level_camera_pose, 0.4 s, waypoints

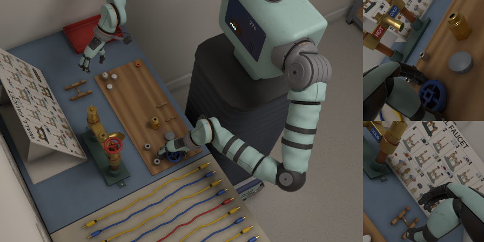R -179 1312 988, 0 100 -1, -76 -1 -65, 45, tips 12 10 104, 21 68 105, 5 68 105. L 105 1446 725, 0 100 -1, 99 1 14, 63, tips 13 1 105, 20 -70 105, 5 -79 105. Base. Camera 1458, 8 86 51, 100 -9 0
R455828497500600499424499435045t500500500i500500500m500500500 L526862431500600499599501514063t500500500i500500500m500500500 B500500500

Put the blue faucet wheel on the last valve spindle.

Rt500499500 L527862431500600499599500514036t501480500i499511500m500510500
